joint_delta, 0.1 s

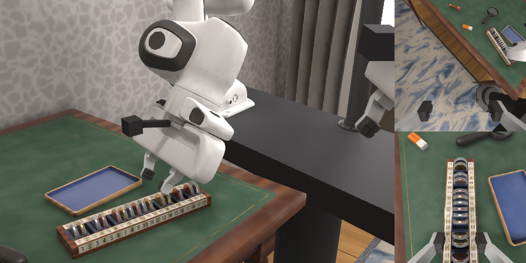R joints 33 30 10 119 -80 28 -64, 514 49 70, 55 -3 -83, -5 -100 0, 43. L joints -27 -22 12 155 59 41 91, 486 424 253, 44 -40 -81, -52 -84 13, 80. Camera 882 616 435, -58 -72 -38, -78 63 0

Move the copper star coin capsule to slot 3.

R521485505535479510549500 L500500500500500499500500
